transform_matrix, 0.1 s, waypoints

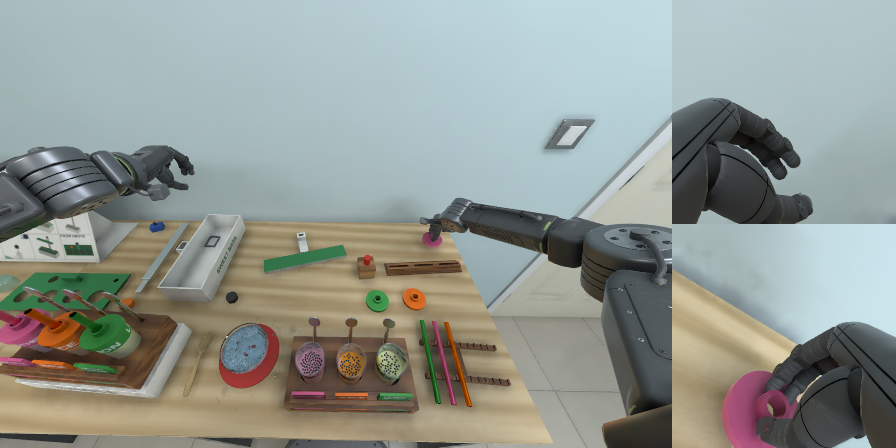R 664 -330 52, 0 0 -100, 96 -29 0, 16, tips 13 24 104, 21 52 105, 5 53 105, -8 35 48, -18 34 43. L 549 320 346, 52 -1 -86, -86 -1 -52, 20, tips 12 -23 105, 20 -56 105, 5 -56 105, -8 -34 56, -18 -33 50. Base. Head 0 43. Camera 137 1 600, 73 0 -68, 0 -100 0
right matrix: 0.290 0.957 0.003 0.664 0.957 -0.290 -0.003 -0.330 -0.002 0.004 -1.000 0.052; gripper: 0.016; thumb: 0.013 0.024 0.104; index: 0.021 0.052 0.105; middle: 0.005 0.053 0.105; ring: -0.008 0.035 0.048; little: -0.018 0.034 0.043
left matrix: 0.005 -0.856 0.517 0.549 -1.000 -0.009 -0.006 0.320 0.010 -0.517 -0.856 0.346; gripper: 0.020; thumb: 0.012 -0.023 0.105; index: 0.020 -0.056 0.105; middle: 0.005 -0.056 0.105; ring: -0.008 -0.034 0.056; little: -0.018 -0.033 0.050
base: 0.000 0.000 0.000
head: 0.002 0.750

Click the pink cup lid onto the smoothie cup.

right matrix: 0.452 0.892 0.026 0.659 0.892 -0.451 -0.023 -0.339 -0.009 0.034 -0.999 0.116; gripper: 0.002; thumb: 0.014 0.038 0.100; index: 0.019 0.045 0.103; middle: 0.005 0.045 0.102; ring: -0.008 0.035 0.047
left matrix: 0.005 -0.856 0.517 0.548 -1.000 -0.009 -0.006 0.320 0.010 -0.517 -0.856 0.346; gripper: 0.021; little: -0.017 -0.032 0.049
base: 0.001 0.000 0.000
head: 0.003 0.750
